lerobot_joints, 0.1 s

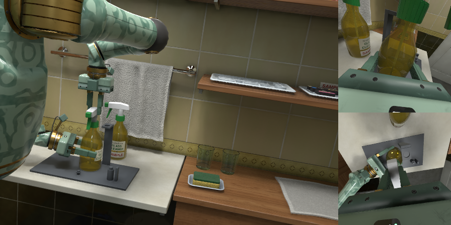R joints 87 12 -103 83 -120 90 26, 457 -26 1072, 1 -1 -100, 32 -95 1, 23. L joints 16 11 -45 67 135 -23 71, 461 -33 925, 56 -81 -20, -82 -57 1, 75. Torso joints 501. Base. Camera -447 -712 1369, 89 40 -24, 43 -89 13
{"right_j1.pos": 87.4, "right_j2.pos": 12.3, "right_j3.pos": -103.1, "right_j4.pos": 83.2, "right_j5.pos": -119.7, "right_j6.pos": 90.4, "right_j7.pos": 26.1, "right_grip.pos": 21, "left_j1.pos": 16.0, "left_j2.pos": 11.2, "left_j3.pos": -44.5, "left_j4.pos": 67.1, "left_j5.pos": 135.4, "left_j6.pos": -23.4, "left_j7.pos": 70.8, "left_grip.pos": 68, "t1.pos": 501.1, "forward.pos": 0.0, "left.pos": 0.0, "turn_left.pos": 0.0}

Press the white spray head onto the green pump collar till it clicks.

{"right_j1.pos": 87.8, "right_j2.pos": 12.3, "right_j3.pos": -103.1, "right_j4.pos": 83.5, "right_j5.pos": -119.9, "right_j6.pos": 90.6, "right_j7.pos": 26.4, "right_grip.pos": 12, "left_j1.pos": 16.0, "left_j2.pos": 11.2, "left_j3.pos": -44.5, "left_j4.pos": 67.0, "left_j5.pos": 135.5, "left_j6.pos": -23.5, "left_j7.pos": 70.8, "left_grip.pos": 64, "t1.pos": 501.2, "forward.pos": 0.1, "left.pos": 0.0, "turn_left.pos": 0.0}
